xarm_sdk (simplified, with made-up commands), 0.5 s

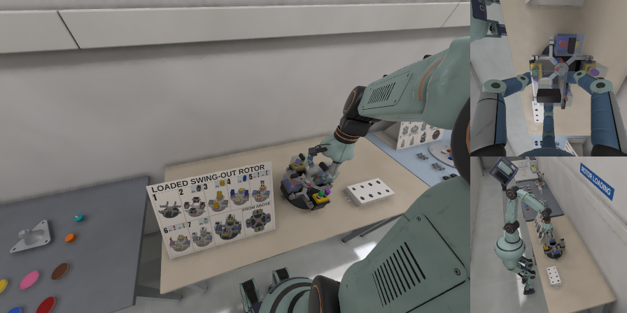R 300 -201 248, 1 1 -100, 87 -50 0, 54, tips 0 -35 147, 32 18 146, -29 17 147. Base. Camera 51 188 683, 66 -19 -73, -27 -96 0
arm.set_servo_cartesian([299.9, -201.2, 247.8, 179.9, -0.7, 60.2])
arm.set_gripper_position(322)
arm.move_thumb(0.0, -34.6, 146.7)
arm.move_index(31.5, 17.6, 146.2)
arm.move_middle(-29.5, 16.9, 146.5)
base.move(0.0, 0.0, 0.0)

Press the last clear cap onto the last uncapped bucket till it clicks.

arm.set_servo_cartesian([258.7, -232.4, 222.4, 180.1, -0.2, 60.1])
arm.set_gripper_position(233)
arm.move_thumb(0.0, -27.7, 144.7)
arm.move_index(25.1, 12.3, 144.2)
arm.move_middle(-25.5, 12.9, 145.5)
base.move(0.0, -0.2, 0.0)
